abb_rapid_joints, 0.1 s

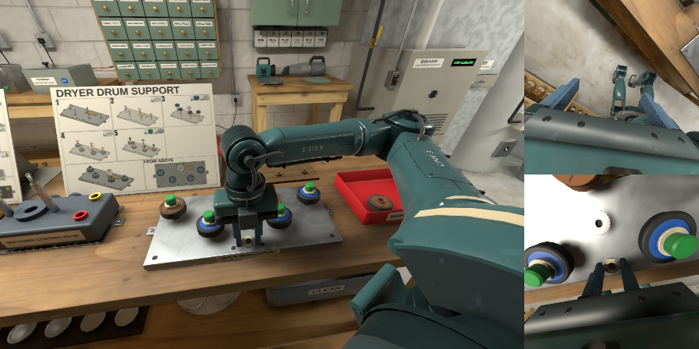R joints 92 57 -87 129 -86 93 -80, 344 -198 29, -1 0 -100, -47 -88 0, 29. L joints -6 131 43 107 141 -104 42, 309 271 302, 0 1 -100, 0 -100 -1, 110. Torso joints 258. Base. Head -37 34. Camera 100 -53 384, 66 -49 -56, -60 -80 0
T_ROB_R: MoveAbsJ [92.2,56.9,-87.4,129.2,-85.7,92.8,-79.6], vmax, fine, tool0;
T_ROB_R: g_MoveTo 28.8;
T_ROB_L: MoveAbsJ [-5.8,131.5,43.0,106.6,140.8,-103.6,41.7], vmax, fine, tool0;
T_ROB_L: g_MoveTo 110.0;
Set_torso [258.1];
Set_base [0.0,0.0,0.0];
Set_head [-36.6,34.4];

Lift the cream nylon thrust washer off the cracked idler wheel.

T_ROB_R: g_MoveTo 62.8;
Set_base [-0.1,0.0,0.0];
Set_head [-36.5,34.4];
